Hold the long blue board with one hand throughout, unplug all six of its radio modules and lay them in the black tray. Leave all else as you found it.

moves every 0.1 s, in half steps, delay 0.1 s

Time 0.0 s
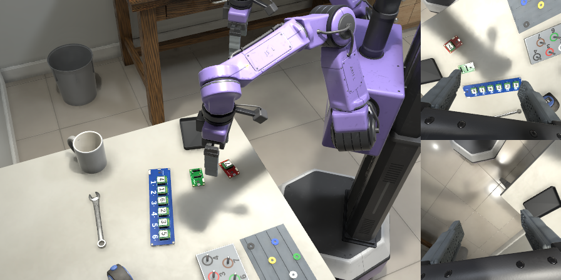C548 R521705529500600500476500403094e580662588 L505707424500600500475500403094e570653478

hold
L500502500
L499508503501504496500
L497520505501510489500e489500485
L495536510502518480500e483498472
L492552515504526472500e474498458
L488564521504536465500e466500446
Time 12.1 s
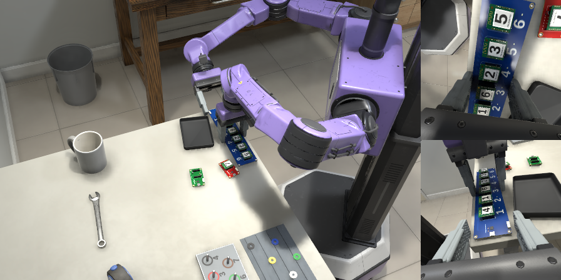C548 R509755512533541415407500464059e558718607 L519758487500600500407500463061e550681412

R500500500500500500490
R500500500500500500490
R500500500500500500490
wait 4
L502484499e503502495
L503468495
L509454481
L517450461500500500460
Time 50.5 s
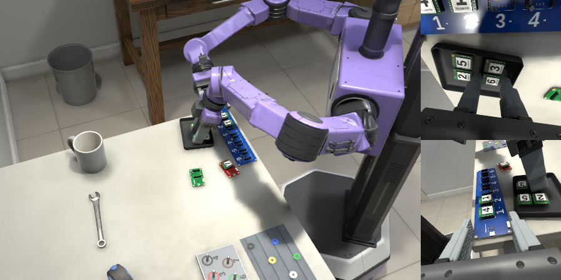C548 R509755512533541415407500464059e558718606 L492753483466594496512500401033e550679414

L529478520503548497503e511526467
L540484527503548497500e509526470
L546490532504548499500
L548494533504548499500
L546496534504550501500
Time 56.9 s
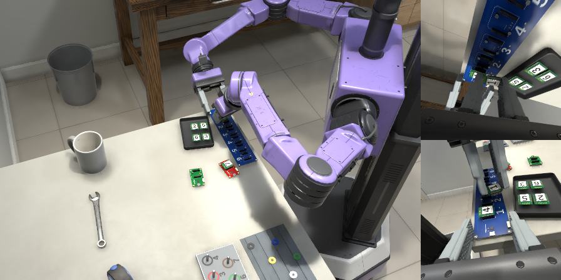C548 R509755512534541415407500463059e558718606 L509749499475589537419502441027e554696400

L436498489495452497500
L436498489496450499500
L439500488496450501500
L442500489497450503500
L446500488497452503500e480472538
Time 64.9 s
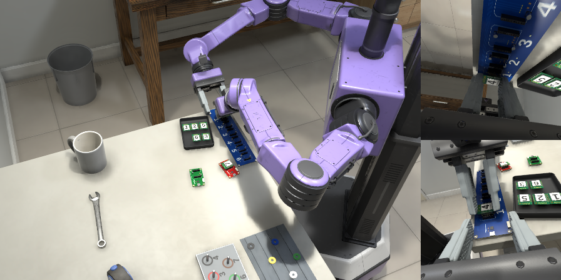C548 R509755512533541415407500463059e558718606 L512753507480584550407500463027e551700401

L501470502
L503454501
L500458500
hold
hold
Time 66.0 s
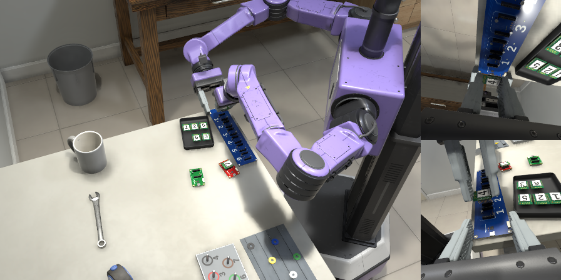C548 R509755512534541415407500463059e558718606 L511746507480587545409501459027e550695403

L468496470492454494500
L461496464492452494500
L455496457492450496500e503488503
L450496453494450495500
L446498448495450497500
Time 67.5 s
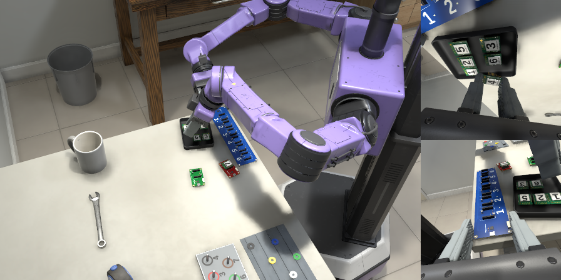C548 R509755512534541415407500463059e558718606 L486749483456590503490498400027e550685409

L494528494502452512500
L497526497502456512500e484478536
L500522500503468510500
L500520500
L500516500
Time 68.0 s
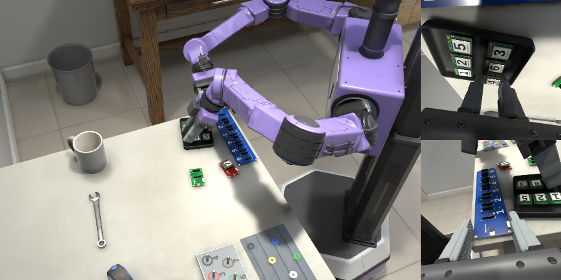C548 R509755512534541415407500463059e558718606 L485753482451587492516500401027e548681415

L502514499
hold
hold
hold
L500504500
L500496500
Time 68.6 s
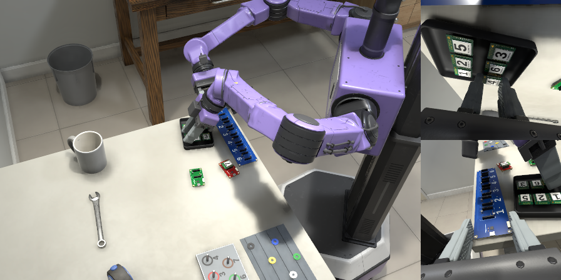C548 R509755512534541415407500463059e558718606 L485754482450586491518500402027e547681415

L497494499
L496494499
L496500499
L498508501
L498512501
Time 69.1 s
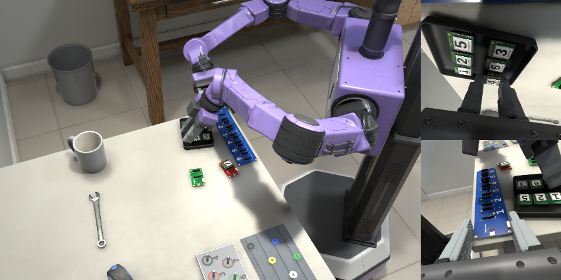C548 R509755512534541415407500463059e558718606 L484753482451587491518500402027e548681415

L500512500
L500508500
L500506500
hold
hold
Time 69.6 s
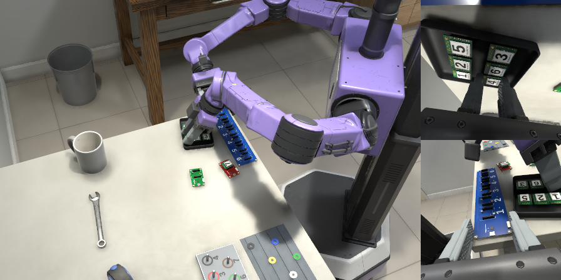C548 R509755512534541415407500463059e558718606 L484755482450586491518500402027e547681416

hold
hold
L502502499499500498510
L502502499499500498506
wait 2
L500496500
L500488500
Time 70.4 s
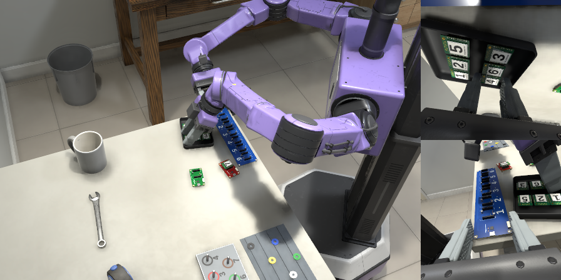C548 R509755512534541415407500463059e558718606 L484755482451587491518500402033e547681416

L500478500497506497500
L504470501491518490500
L516470503487528485500e506500492
L531476505484536482500
L546484506483538480540
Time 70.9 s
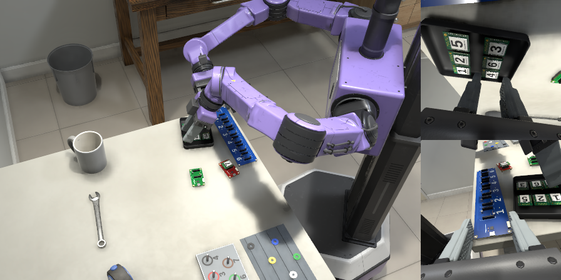C548 R509755512534541415407500463059e558718606 L485751482454588492510496401033e548680415

L557488507485540480540
L566492509485540480530
L568496510487542479500
L568498510488542481500e508506487
L564500509490542480500e505510488
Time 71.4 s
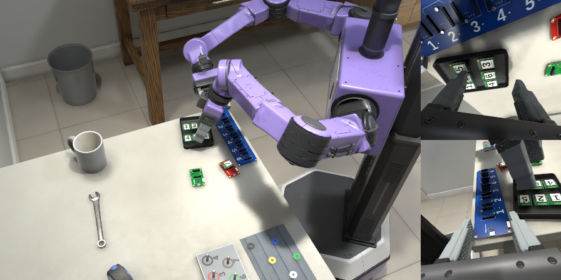C548 R509755512534541415407500463059e558718606 L497749484465594494478485403074e551680412

L561504508490542480500e503510489
L557504507490542480500e501510491
L555506508491542480500
L550506507492542482500
L548508506494542481500
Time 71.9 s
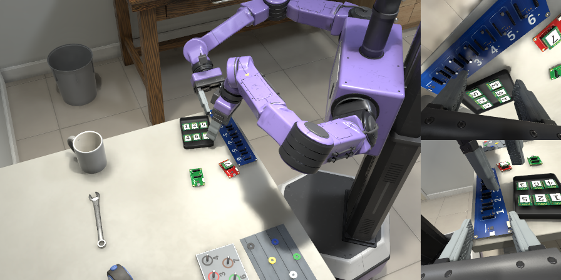C548 R509755512534541415407500463059e558718606 L508749485475597496452484414074e551682410

L544510505494544481500
L539512504496544480500
L533516504497544482500
L524520503497544482500
L515524502498544482500
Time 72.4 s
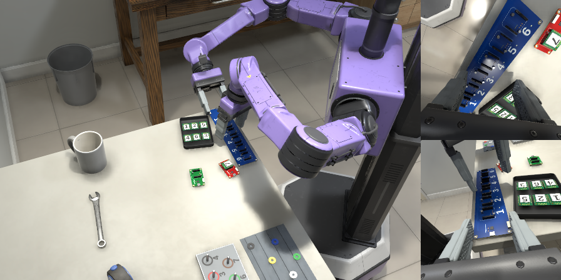C548 R509755512534541415407500463059e558718606 L517751487487599498427489433074e551684409

L507524502499544484500e482528497
L503524501501544483500
L500520500502536487500
L500518500501524491500
L500514500
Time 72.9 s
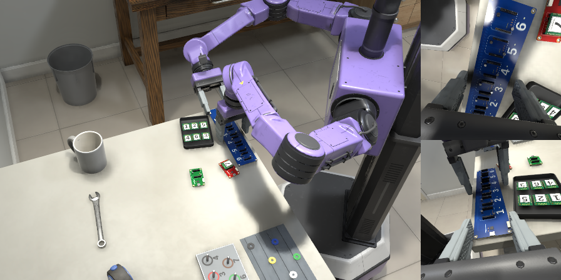C548 R509755512534541415407500463059e558718606 L519756487498600500409498458074e548689409

L500510500
L500508500
hold
L500502500
hold
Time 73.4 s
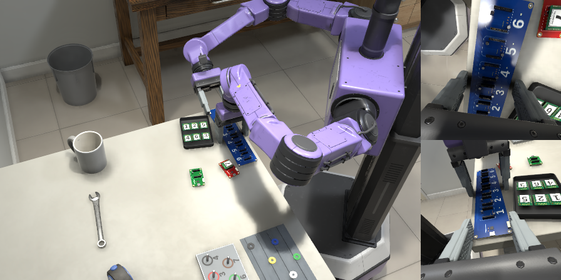C548 R509755512534541415407500463059e558718606 L519758487500600500407500463074e547690409

L500500500500498500460
L500500500500500500460
L500500500500500500460
L500500500500500500490
L500500500500500500490
L500500500500500500490
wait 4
R500500500500500500510
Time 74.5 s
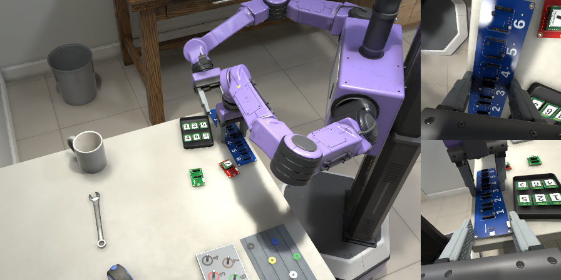C548 R509755512533541415407500463059e558718606 L519758487500600500407500463059e547690409

R500500500500500500509
hold
hold
R499496509
R492490521
R485478540 L500492500
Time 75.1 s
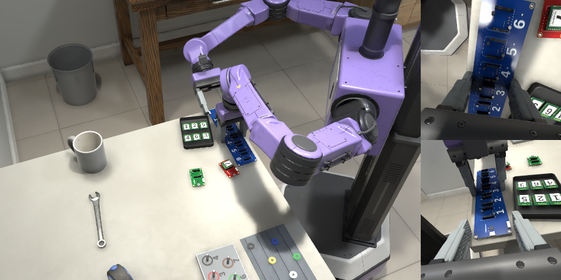C548 R509755512534541415407500463068e558718606 L519758487500600500407500463059e547690409

R479466553 L500478500
R477458560 L496464495
R478454557 L489454487
R481454552 L476456470
R482458543 L461464449500504500500
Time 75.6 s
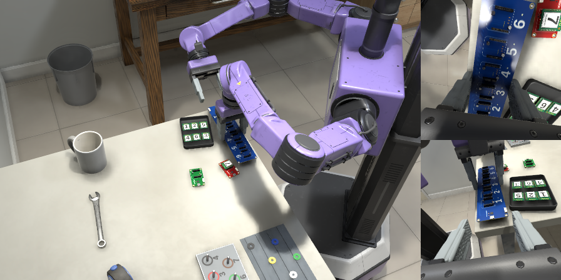C548 R505749522533541415407500464068e559715609 L518754486500600500407500463059e548689408

R486466536 L446472429500508500500
R489472526 L434480412500510500500e523538461
R493480517 L425486402498510501500e520542464
L421492395498510501500
L418496392498512501500
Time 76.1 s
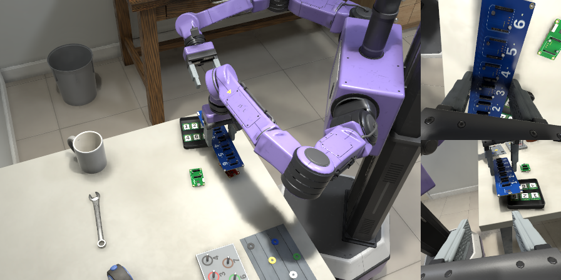C548 R502742529533541415407500464068e560712610 L507748473500600501405500467059e553694402

L415498390498512501500
L417502390498510501500
L418506392498510501500
L421508397498510501500
L428510403498512501500
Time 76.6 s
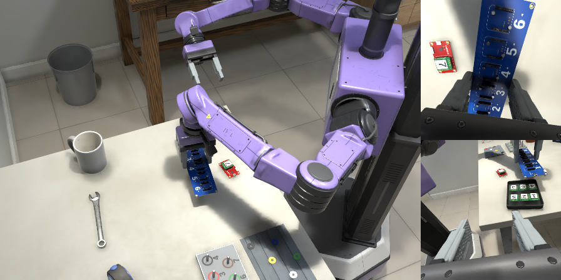C548 R502741529533541415407500463068e560712610 L491748451501600500403501475059e555700398

L433512412499512503500
R501500502 L439514419499512503500
L444516428499510503500e485512507
L450518434499510503500
L455520445498510501500
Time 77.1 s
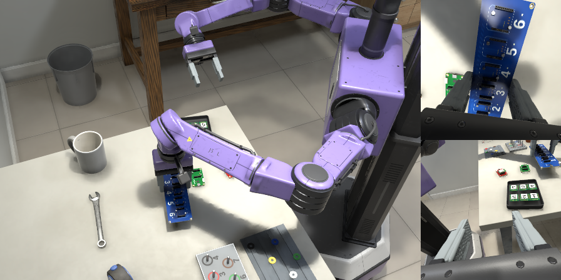C548 R502741529533541415407500463068e560712610 L478750433501600500402501482059e554701399

L462522453500512500500
L472526465
L482528476
L489526487499502503500
L496522495
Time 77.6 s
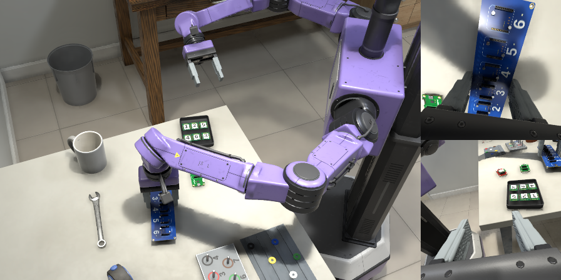C548 R502741529533541415407500463068e560712610 L470755424501600500401501489059e551703400

L499516498
L500508500
hold
hold
L500500500500500500521
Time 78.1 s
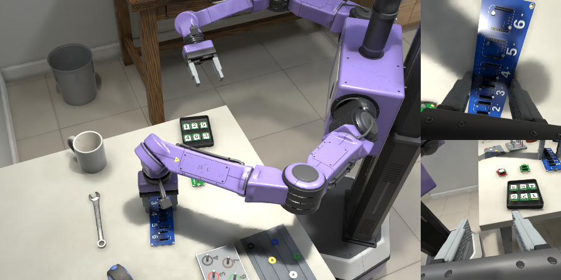C548 R502741529533541415407500463068e560712610 L470758423500600500401500489059e551704400

hold
hold
hold
L501498502
L501484502
L503466501
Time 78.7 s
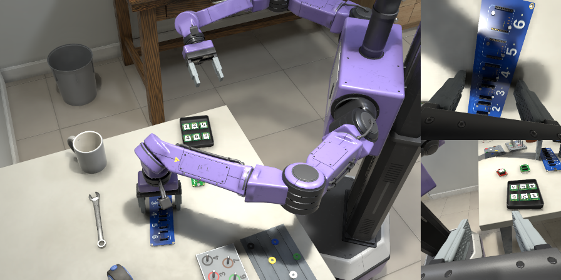C548 R502741529533541415407500463068e560712610 L470758423500600500401500489080e551704400

L504440501
L511422501
L518408503
L523406505
L525412507e510480499
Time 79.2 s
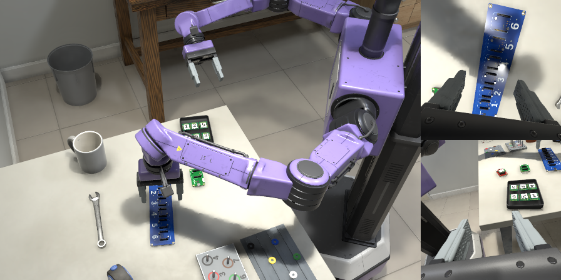C548 R502741529533541415407500463068e560712610 L472745424500600500401500489080e552700400

L525424507
L523442505
L520458502
L513474500
hold
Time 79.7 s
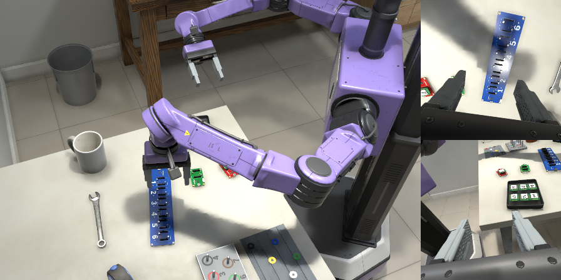C548 R502741529533541415407500463068e560712610 L476732425500600500401500489080e554697400

hold
hold
hold
hold
hold
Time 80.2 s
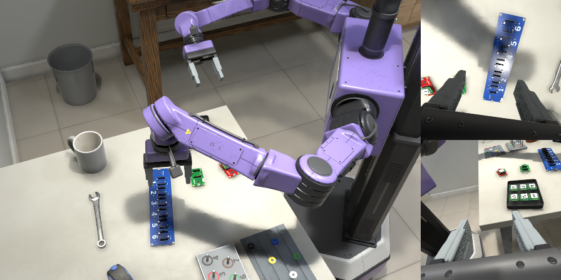C548 R502741529533541415407500463068e560712610 L477731424500600500401500489080e554696400

hold
hold
hold
hold
hold
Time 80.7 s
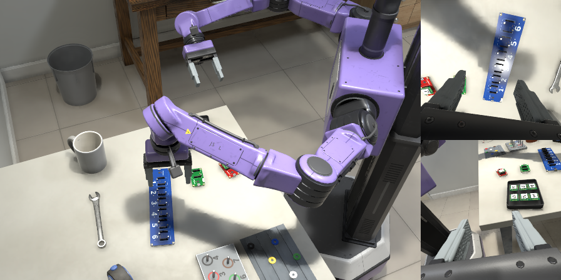C548 R502741529533541415407500463068e560712610 L477731424500600500401500489080e554696400

done
